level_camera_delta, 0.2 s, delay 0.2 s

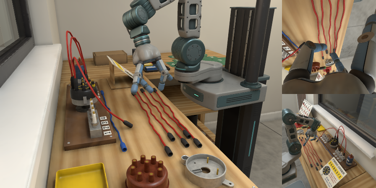R 47 297 838, 26 92 -29, 78 -38 -50, 25, tips 0 -22 157, 124 0 138, 0 22 158, -124 0 138. Base. Camera 1283, -1 36 93, 100 2 0

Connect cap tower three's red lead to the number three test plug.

R502501497498494502499t500501500i500500500m500500500r500500500 B500500500
